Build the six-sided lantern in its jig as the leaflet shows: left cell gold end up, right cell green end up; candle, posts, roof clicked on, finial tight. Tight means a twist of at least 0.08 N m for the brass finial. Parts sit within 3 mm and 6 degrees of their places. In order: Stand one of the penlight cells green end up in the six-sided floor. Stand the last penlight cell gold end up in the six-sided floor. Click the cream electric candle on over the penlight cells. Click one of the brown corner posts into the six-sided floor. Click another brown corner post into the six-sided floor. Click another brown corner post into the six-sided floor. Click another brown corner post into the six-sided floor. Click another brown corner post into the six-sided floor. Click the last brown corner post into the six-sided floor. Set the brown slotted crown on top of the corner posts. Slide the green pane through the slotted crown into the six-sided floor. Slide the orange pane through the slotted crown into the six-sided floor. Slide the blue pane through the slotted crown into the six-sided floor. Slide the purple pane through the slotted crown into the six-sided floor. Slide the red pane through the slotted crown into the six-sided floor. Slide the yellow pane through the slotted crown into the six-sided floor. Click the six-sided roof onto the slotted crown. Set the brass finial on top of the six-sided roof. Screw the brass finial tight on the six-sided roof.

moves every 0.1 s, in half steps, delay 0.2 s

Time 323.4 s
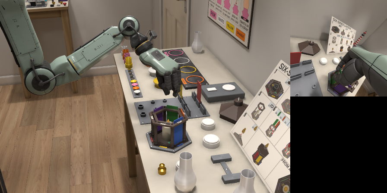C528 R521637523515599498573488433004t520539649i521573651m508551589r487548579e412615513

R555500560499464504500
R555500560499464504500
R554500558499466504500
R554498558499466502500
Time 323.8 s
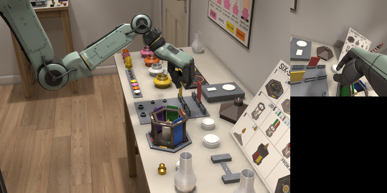C528 R534637538512599500591489459004t520540649i521573651m508552589r487548579e421613517

R553498560499464502500
R552502557499464504500
R541512545497468503500
R528524529499474502500
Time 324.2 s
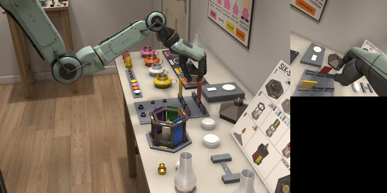C528 R546636551508600500599492485004t520540649i521573651m508552589r487548579e433609521

R512536513500484500500
R504538501
R498526499
hold
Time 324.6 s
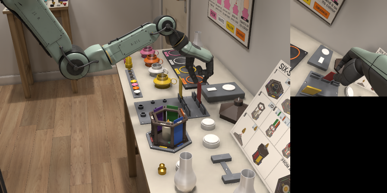C528 R551642556507600499600493501004t520540649i521573651m508552589r487548579e439606523

hold
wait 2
Rt500503500i500495500
R498500499t500505500i501494500
Ri501493500
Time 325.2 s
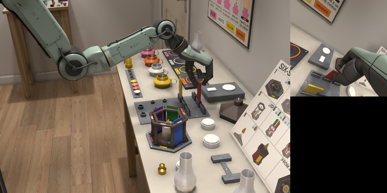C528 R551644556507600500600493501004t520540649i521573651m508552589r487548579e438607522

Rt500504500i501493500
Rt499504500i500494499
Rt499504500i500496499
R500488500t500501499i500497499
